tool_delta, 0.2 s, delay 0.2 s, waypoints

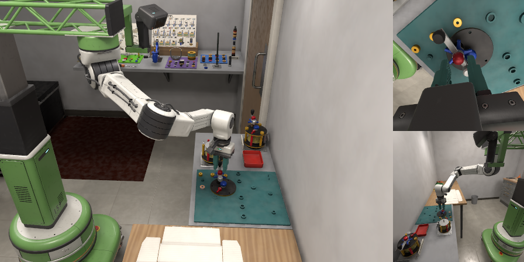R 110 798 1042, 0 100 0, 91 0 -42, 30. Base. Camera 897, 1 51 86, 100 -1 0

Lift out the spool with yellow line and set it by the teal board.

R536483440500500529490 B500500500
